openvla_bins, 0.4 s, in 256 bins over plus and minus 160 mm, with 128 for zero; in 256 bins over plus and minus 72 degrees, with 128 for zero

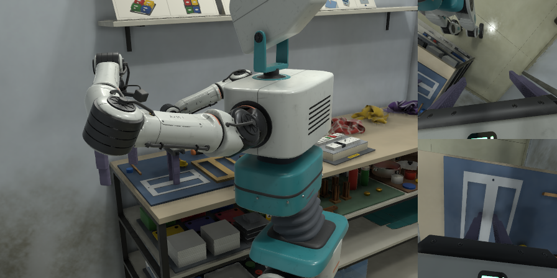R -130 153 1534, 4 95 30, -46 -25 85, 31. L -223 77 1018, 3 95 31, -30 30 -90, 128. Base. Camera 634, -4 -95 -31

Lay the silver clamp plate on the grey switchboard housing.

128 121 126 127 128 128 0 128 128 128 128 128 128 255 128 128 128
